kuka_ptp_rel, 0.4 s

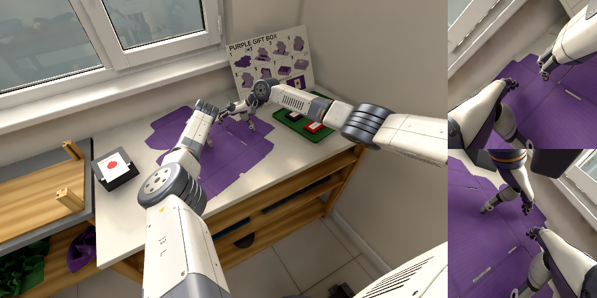R joints 60 13 -46 43 62 -53 -27, 752 -109 878, 4 4 -100, 76 65 6, 96, tips 15 -28 114, 21 121 115, 4 122 115, -13 123 112, -29 119 91. L joints 68 0 -72 35 35 -51 46, 774 27 877, 5 0 -100, -100 -1 -5, 96, tips 14 27 114, 21 -121 114, 4 -122 116, -13 -123 112, -29 -119 91. Torso joints 736. Base. Camera 157 179 1440, 65 -24 -72, -43 -90 -9

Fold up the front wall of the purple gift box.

R: PTP_REL {A1 -0.54, A2 -1.55, A3 0.40, A4 -4.19, A5 0.61, A6 2.25, A7 -2.92}
L: PTP_REL {A1 -0.33, A2 -2.34, A3 -2.68, A4 -5.91, A5 2.51, A6 4.39, A7 -0.99}
